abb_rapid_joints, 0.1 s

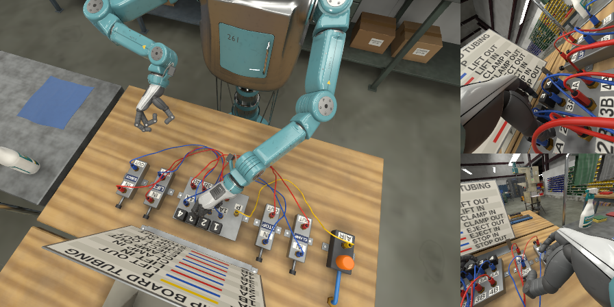R joints 76 53 -86 130 18 -77 145, 515 -162 191, 50 54 -68, 72 -70 -2, 28, tips 16 17 107, 16 77 108, 6 43 74. L joints 63 14 -60 55 50 -30 -6, 695 61 78, 37 -11 -92, -72 60 -36, 49, tips 15 -3 124, 15 -90 125, 6 -43 74. Torso joints 371. Base. Camera 788 177 806, -39 -14 -91, -33 94 0
T_ROB_R: MoveAbsJ [75.7,53.3,-85.6,129.8,18.4,-77.3,144.9], vmax, fine, tool0;
T_ROB_R: g_MoveTo 28.3;
T_ROB_R: Set_thumb [15.8,17.0,106.5];
T_ROB_R: Set_index [16.3,77.3,107.5];
T_ROB_R: Set_middle [6.4,43.3,74.2];
T_ROB_L: MoveAbsJ [63.4,14.0,-59.9,54.9,50.2,-30.1,-6.0], vmax, fine, tool0;
T_ROB_L: g_MoveTo 48.9;
T_ROB_L: Set_thumb [15.1,-3.0,124.4];
T_ROB_L: Set_index [14.9,-90.5,125.2];
T_ROB_L: Set_middle [6.4,-43.4,74.2];
Set_torso [370.8];
Set_base [0.0,0.0,0.0];

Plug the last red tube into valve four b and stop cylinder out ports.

T_ROB_R: g_MoveTo 28.2;
T_ROB_R: Set_thumb [15.8,16.4,106.0];
T_ROB_R: Set_index [15.9,78.0,108.0];
T_ROB_R: Set_middle [6.4,43.3,74.1];
T_ROB_L: MoveAbsJ [63.3,13.5,-60.0,53.7,50.7,-29.2,-6.8], vmax, fine, tool0;
T_ROB_L: Set_thumb [14.7,-2.7,123.8];
T_ROB_L: Set_index [15.1,-90.6,125.8];
T_ROB_L: Set_middle [6.4,-43.4,74.1];
Set_base [0.0,0.1,0.0];
